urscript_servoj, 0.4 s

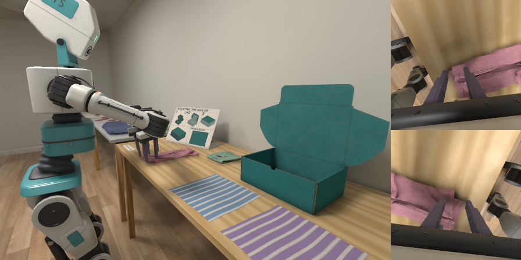R joints 65 25 -83 107 -117 83 161, 408 -20 32, 10 16 -98, -98 -15 -12, 51. L joints 63 36 -81 114 -116 82 159, 401 83 32, 10 -15 -98, 99 -11 12, 41. Torso joints 375. Base. Camera 50 -1043 405, 52 83 -20, 84 -54 0
servoj([1.1330, 0.4305, -1.4462, 1.8648, -2.0381, 1.4518, 2.8108]) # right
rq_move(153) # right
servoj([1.0967, 0.6355, -1.4114, 1.9967, -2.0293, 1.4330, 2.7725]) # left
rq_move(174) # left
set_torso([0.375])
set_base([0.000, 0.000, 0.0000])

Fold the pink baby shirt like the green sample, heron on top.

servoj([1.1218, 0.4297, -1.4536, 1.8559, -2.0507, 1.4399, 2.8065]) # right
servoj([1.0842, 0.6361, -1.4184, 1.9905, -2.0440, 1.4208, 2.7691]) # left
